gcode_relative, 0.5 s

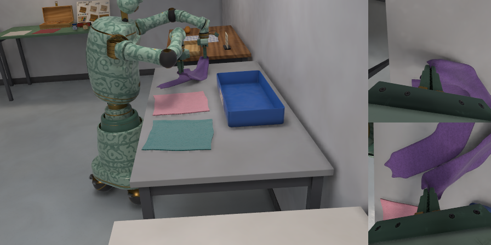R 433 -95 895, 2 1 -100, 84 54 2, 3. L 582 196 897, 1 -2 -100, -1 -100 2, 3. Base. Camera 548 -2094 1510, -5 90 -43, 100 3 -7

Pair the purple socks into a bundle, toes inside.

T1 G91 G1 X-60.5 Y-5.4 Z-22.6 A-0.3 B-0.1 C6.3 S2.0
T2 G91 G1 X-92.0 Y12.3 Z-22.7 A-0.2 B0.0 C6.3 S0.1
